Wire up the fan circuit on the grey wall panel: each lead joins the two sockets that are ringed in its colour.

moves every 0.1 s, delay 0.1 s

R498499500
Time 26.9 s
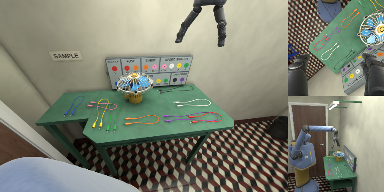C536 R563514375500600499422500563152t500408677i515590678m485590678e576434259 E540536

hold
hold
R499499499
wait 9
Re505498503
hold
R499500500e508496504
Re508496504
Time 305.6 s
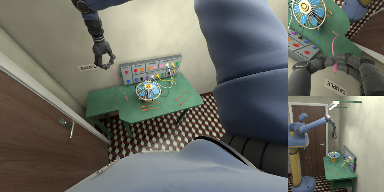C553 R438604392496600503438500421000t500487659i515504660m485513661e546488371 E488553

R516497481e516495499
R520499478e521499501
R524500476e524500501
R530499472e530499500
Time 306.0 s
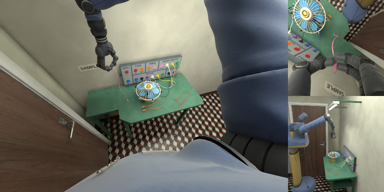C553 R444604386496600503438500421000t500487659i515504660m485513661e552486371 E488553

R535499468e535499499
R542499466e541498497
R549499466t500509495i500494497m500490495e546499495
R555498468t500510494i500493496m500489494e553500493
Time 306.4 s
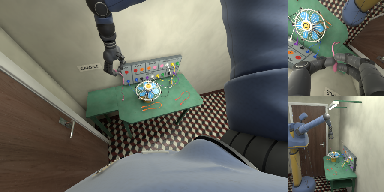C553 R460604374496600504438500421000t500487659i515504660m485513661e567484370 E488553

R559499471t500511493i500493495m500488494e558502491
R563499476t500513492i500492494m500487493e562504487
R565499482t500514491i500491494e565506483
R565499491e567508480
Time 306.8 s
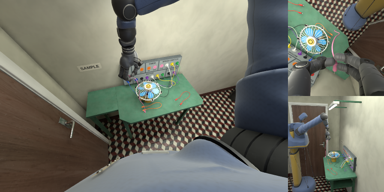C553 R488603362495600504438500421000t500487659i515504659m485512661e599484364 E488553

R564499500e567511477
R563499509e567515474
R563499518e565518472
R561498527e559519472
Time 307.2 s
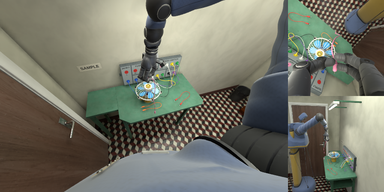C553 R512604362495600503438500421000t500487659i515504659m485512661e620488356 E488553

R560499534e552520473
R557500541e544520475
R555499546e536519478
R551498551e526515483
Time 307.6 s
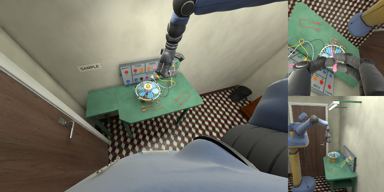C553 R537604377495600502438499421000t500487659i515504659m485512661e643496345 E488553

R548498553e515500485
R543498553e506495491
R539497551e502499497
R534498546e500504502
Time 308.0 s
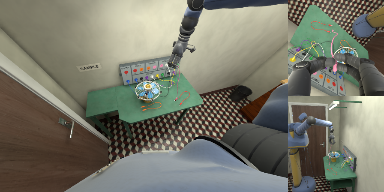C553 R559604402495600502438498421000t500487659i515504659m485512661e650498339 E488553

R530498542e498504504
R527498538e496503505
R523498533e495503506
R519498527e494502507
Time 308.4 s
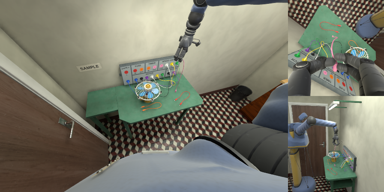C553 R570604417495600502438499421000t500487659i515504659m485512661e650498339 E488553

R515500522
R511509516
R508519512t500511493i500493496m500489494
R505527507t500507496i500496498m500492496e500520510
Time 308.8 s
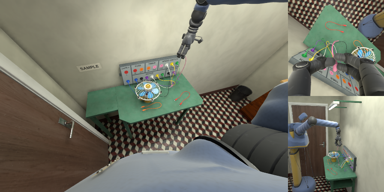C553 R578607428496600502438499421000t500487659i515504659m485512661e648501342 E488553

R503531503
R501530501
R500524499
R499513498
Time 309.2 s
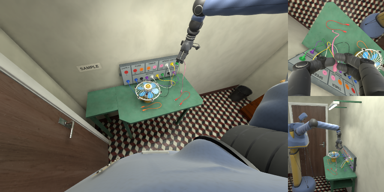C553 R579620430496600502438499421000t500487659i515504660m485512661e648508345 E488553

hold
hold
hold
hold
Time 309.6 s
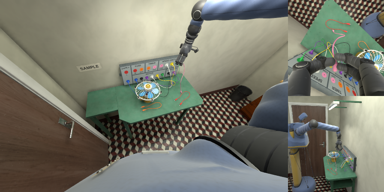C553 R579622430496600503438500421000t500487659i515504660m485512661e649509345 E488553

hold
R499499499
R499499500
hold
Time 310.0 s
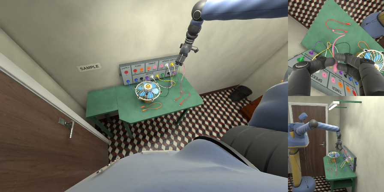C553 R579623430496600503438500421000t500487659i515504660m485512661e649509345 E488553

hold
hold
hold
R494504503500504499500
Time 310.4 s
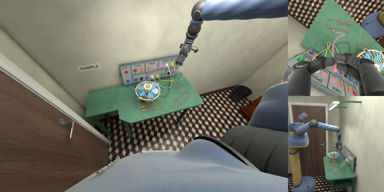C553 R579623431496600503438500421000t500487659i515504660m485512661e649509345 E488553

R487512509500507499500
R479521516500510500500
R474527520500513500500
R470533525500517500500e467517531
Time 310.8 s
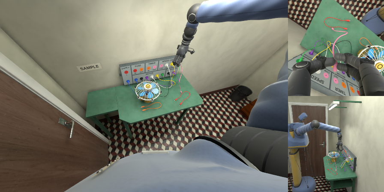C553 R573630436497600503429500429000t500487659i515504660m485512661e640512354 E488553

R467538528501519500500t500509494i500495496m500491495e461520534
R468540531501519500500t500510494i500494496m500489495
R472539532501519500500t500512493i500493495m500488494
R479534531501516500500t500513492i500492495m500487493
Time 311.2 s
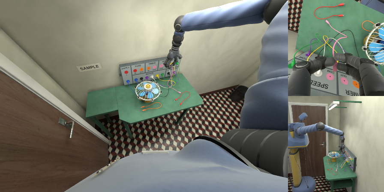C553 R560647448498600502413500451000t500487659i515504660m485512661e623522367 E488553

R485529527502513500500t500514491i500491494
R490521520502510500500m500486493
R493514514502507500500
R496507509501504500500
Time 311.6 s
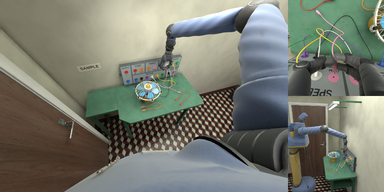C553 R554658458499600503406500466000t500487659i515504660m485512661e615529372 E488553

R498504505501503500500t500511493i500493496m500489494
Rt500507496i500496498m500492496
hold
R499498499
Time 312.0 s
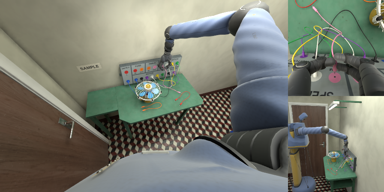C553 R553661462499600504404500471000t500487659i515504660m485512661e612532374 E488553

hold
hold
hold
R498498502501500501500
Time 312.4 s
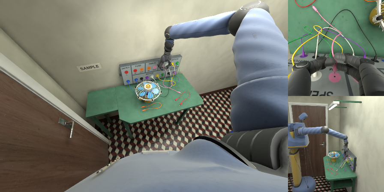C553 R553661462499600504404500470000t500487660i515504660m485512661e612532374 E488553

R497498505502501501500
R497498505503501501500e496502502
R497499503
R498500502
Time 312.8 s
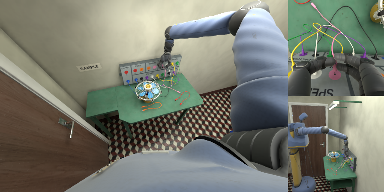C553 R552661464498600507404500471000t500487660i515504660m485512661e612531374 E488553

R498501502
R498502502
R498501502
R498500502
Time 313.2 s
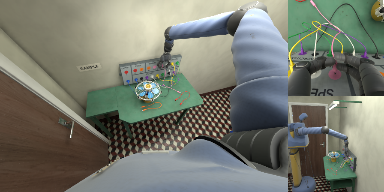C553 R552662466498600507404500471000t500487660i515504660m485512661e610532375 E488553

R497499503
R497498504
R497498506t500508495
R497498508t500509494i500494496m500490495
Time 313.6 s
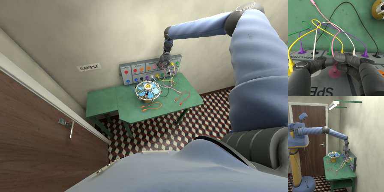C553 R551662468498600507404500471000t500487660i515504660m485512661e609533376 E488553

R496498509t500511493
R496498509t500512493i500492495m500488494
Rt500513491m500487493
R498498502t500514491i500491494m500486493
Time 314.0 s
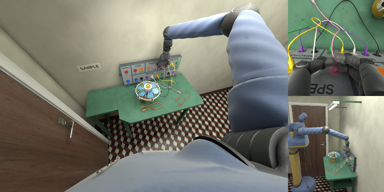C553 R550662470498600507404500471000t500487659i515504660m485512661e606534378 E488553

R499498499
R500498499
R499498499
hold
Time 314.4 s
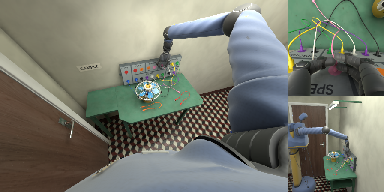C553 R550662469498600507404500471000t500487659i515503660m485512661e607533377 E488553

hold
R499498498
hold
hold
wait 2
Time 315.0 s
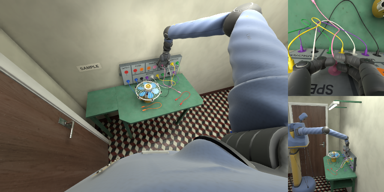C553 R550662469498600507404500471000t500487659i515503660m485512661e608533376 E488553

Rt500510493i500495496m500490494
Rt500500497i500506499m500500497
Rt500492500i500516500m500508499
Rt500490501i500517501m500509500
Rt500490501m500509500
